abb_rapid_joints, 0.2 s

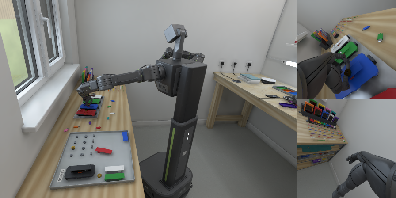R joints 101 72 -90 126 69 -75 56, 481 -266 1083, 0 -1 -100, 100 0 0, 81, tips 13 -11 103, 20 90 104, 5 89 105, -8 34 55, -18 33 50. L joints 64 73 -90 70 126 -39 -60, 510 478 845, 0 0 -100, -84 55 1, 4, tips 6 -27 90, 24 -50 92, 6 -37 60, -8 -35 54, -18 -33 49. Torso joints 739. Base. Camera -749 980 1525, 67 -62 -42, -65 -76 8
T_ROB_R: MoveAbsJ [101.4,72.5,-90.3,125.7,68.6,-74.9,55.8], vmax, fine, tool0;
T_ROB_R: g_MoveTo 80.6;
T_ROB_R: Set_thumb [12.7,-10.7,103.2];
T_ROB_R: Set_index [20.0,89.6,103.9];
T_ROB_R: Set_middle [5.1,89.1,105.0];
T_ROB_R: Set_ring [-8.0,34.2,55.2];
T_ROB_R: Set_little [-18.0,32.9,50.2];
T_ROB_L: MoveAbsJ [64.2,73.2,-89.9,69.9,126.4,-38.8,-59.6], vmax, fine, tool0;
T_ROB_L: g_MoveTo 3.7;
T_ROB_L: Set_thumb [6.2,-27.3,90.1];
T_ROB_L: Set_index [24.1,-49.9,92.3];
T_ROB_L: Set_middle [5.6,-37.3,59.8];
T_ROB_L: Set_ring [-8.5,-34.7,54.1];
T_ROB_L: Set_little [-18.2,-33.2,48.7];
Set_torso [739.3];
Set_base [0.0,0.0,0.0];

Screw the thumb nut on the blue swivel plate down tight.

T_ROB_R: g_MoveTo 80.1;
T_ROB_R: Set_thumb [12.7,-10.8,103.3];
T_ROB_R: Set_middle [5.0,89.3,104.9];
T_ROB_R: Set_ring [-8.0,34.4,54.5];
T_ROB_R: Set_little [-17.9,32.9,49.6];
T_ROB_L: MoveAbsJ [64.0,73.1,-89.9,69.7,126.6,-38.8,-59.8], vmax, fine, tool0;
T_ROB_L: g_MoveTo 7.0;
T_ROB_L: Set_thumb [2.2,-24.8,90.1];
T_ROB_L: Set_index [26.0,-52.5,92.3];
T_ROB_L: Set_middle [5.5,-37.3,59.9];
T_ROB_L: Set_little [-18.0,-33.2,48.8];
Set_base [-0.3,-0.1,0.0];
